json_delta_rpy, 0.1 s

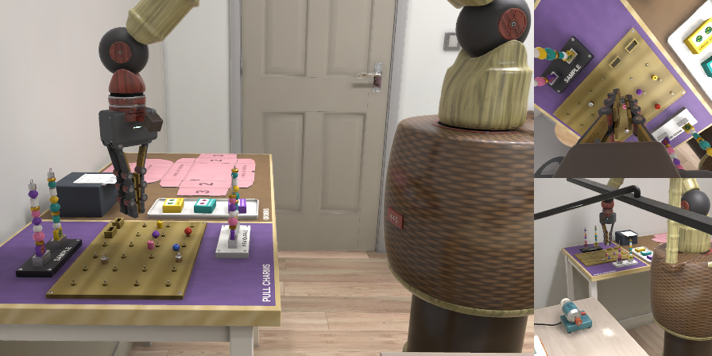R 716 -57 79, 0 0 -100, -81 -58 0, 9. Base. Camera 661 808 368, -22 -94 -27, -97 22 1

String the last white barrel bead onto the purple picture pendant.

{"arm": {"position": {"x": -19.0, "y": 5.5, "z": 12.2}, "rotation": {"roll": 0.0, "pitch": 0.0, "yaw": 3.3}, "grip": 0.05}}
